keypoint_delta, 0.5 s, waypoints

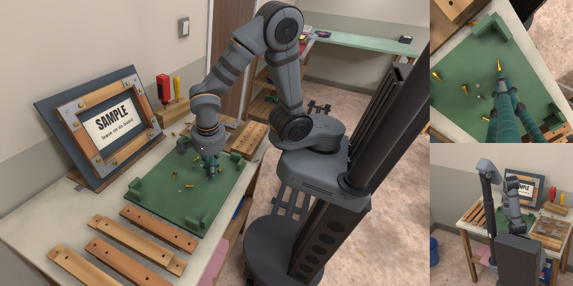R 27 567 551, 12 99 9, 93 -8 -36, 12. Base. Camera 582, 4 62 79, 100 -7 0

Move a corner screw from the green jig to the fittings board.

R515443515517491535510490543 B500501500
